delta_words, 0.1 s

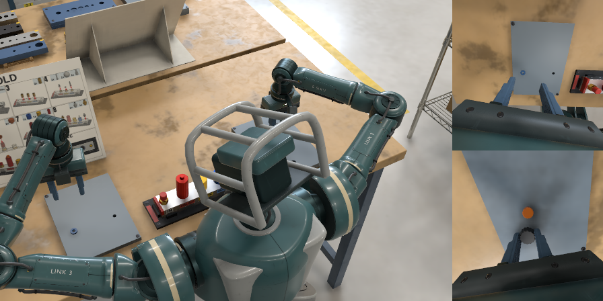R 195 1103 1187, 0 100 0, -87 0 -49, 28. L -352 993 815, 0 100 1, 95 0 30, 50. Base. Camera 1138, 2 72 70, 100 -3 0

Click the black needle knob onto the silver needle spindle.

R left 4 up 23 near 5 tipaway 0 close 28 L right 0 B500500500
